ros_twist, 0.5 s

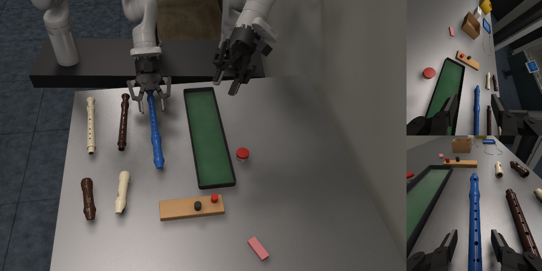R 479 50 884, 80 13 -59, 16 -99 0, 55. L 565 260 1048, 74 -39 -55, 15 -70 70, 55. Camera 1277 170 1649, -66 3 -75, 2 100 3

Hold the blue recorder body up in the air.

right_twist: {linear: {x: 0.007, y: 0.001, z: -0.011}, angular: {x: 0.00, y: 0.00, z: 0.00}}
right_gripper: {position: 0.036}
left_twist: {linear: {x: 0.000, y: 0.000, z: 0.000}, angular: {x: 0.00, y: 0.00, z: 0.00}}
left_gripper: {position: 0.055}
